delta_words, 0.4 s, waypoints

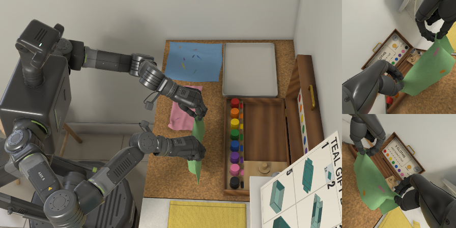R -21 1253 848, 34 94 -3, 89 -31 32, 0, tips 16 40 122, 24 55 124, 6 55 124, -10 43 56, -22 42 51. L -6 1258 1030, 34 94 -2, -87 32 37, 0, tips 16 -39 123, 23 -54 125, 6 -53 124, -10 -43 56, -22 -42 51. Base. Camera 1433, -6 77 64, 100 8 0

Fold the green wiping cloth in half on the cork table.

R right 1 tipaway 0t500504499i500497499m501498499r500500500l501499501 L right 1 down 1 away 2 tipaway 0 open 1t501493498i499504498m500504498r500500500l500500500 B500500500
